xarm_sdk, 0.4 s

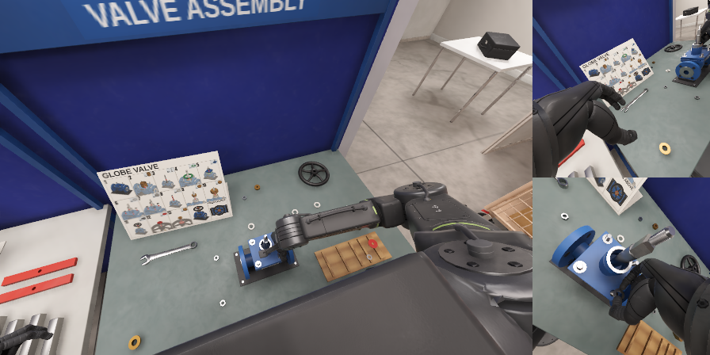R 283 -124 146, -44 0 -90, 90 0 -44, 8, tips 15 24 91, 15 51 92, 6 38 52, -9 36 47, -19 35 43. L 225 444 260, 0 -40 -92, -93 34 -14, 47, tips 13 -10 104, 20 -69 105, 5 -69 105, -8 -34 55, -18 -33 50. Base. Head -18 53. Camera 122 -22 803, 57 -19 -80, -31 -95 0
right.set_servo_cartesian([283.5, -123.7, 146.3, -154.2, 0.2, 89.8])
right.set_gripper_position(79)
right.move_thumb(15.1, 24.3, 91.0)
right.move_index(14.9, 50.7, 92.1)
right.move_middle(5.7, 38.1, 52.4)
right.move_ring(-8.9, 35.6, 46.9)
right.move_little(-18.6, 35.5, 42.9)
left.set_servo_cartesian([225.0, 444.3, 259.5, -171.1, -22.0, -113.4])
left.set_gripper_position(491)
left.move_thumb(12.6, -9.6, 104.3)
left.move_index(19.6, -68.9, 105.4)
left.move_middle(5.4, -68.6, 105.5)
left.move_ring(-8.0, -34.0, 55.2)
left.move_little(-18.2, -32.8, 49.7)
base.move(0.0, 0.0, 0.0)
head.move(-18.2, 52.9)

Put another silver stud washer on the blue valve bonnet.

right.set_servo_cartesian([283.4, -122.4, 145.3, -154.2, 0.1, 89.7])
right.set_gripper_position(0)
right.move_thumb(15.5, 31.5, 87.7)
right.move_index(15.9, 43.5, 88.6)
right.move_middle(5.7, 38.2, 52.4)
right.move_ring(-9.1, 35.8, 46.6)
right.move_little(-18.2, 35.5, 43.0)
left.set_servo_cartesian([224.8, 444.1, 259.6, -171.1, -22.0, -113.4])
left.set_gripper_position(488)
left.move_thumb(12.5, -8.9, 104.1)
left.move_index(19.6, -68.7, 105.4)
left.move_middle(5.4, -68.4, 105.5)
left.move_ring(-8.0, -33.9, 55.6)
left.move_little(-17.4, -32.4, 50.1)
base.move(-0.1, -0.1, 0.0)
